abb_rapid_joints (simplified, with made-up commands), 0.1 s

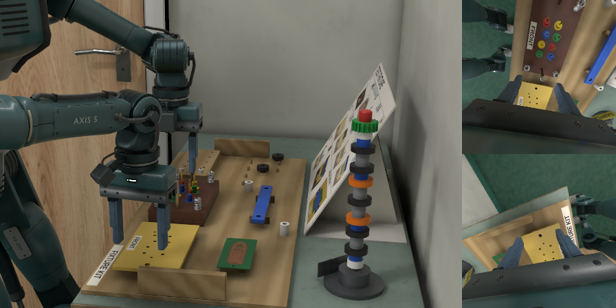R joints 55 56 -76 112 67 -83 -26, 392 -239 88, 0 0 -100, -99 14 0, 66. L joints 58 14 -74 100 60 -102 -13, 392 3 130, 0 0 -100, 100 -1 0, 66. Torso joints 449. Base. Camera 669 -1205 557, -13 94 -31, 99 14 1
T_ROB_R: MoveAbsJ [55.5,55.6,-76.3,112.3,66.7,-83.2,-26.0], v10, fine, tool0;
T_ROB_R: g_MoveTo 65.8;
T_ROB_L: MoveAbsJ [58.2,14.5,-73.7,99.8,60.4,-101.5,-12.7], v10, fine, tool0;
T_ROB_L: g_MoveTo 65.7;
Set_torso [449.4];
Set_base [0.0,0.0,0.0];

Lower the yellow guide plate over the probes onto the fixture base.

T_ROB_R: MoveAbsJ [54.4,55.5,-77.7,109.6,65.6,-80.4,-34.8], v150, fine, tool0;
T_ROB_L: MoveAbsJ [58.2,8.9,-75.2,93.2,58.5,-99.5,-13.1], v300, fine, tool0;
Set_base [-0.1,0.2,0.0];
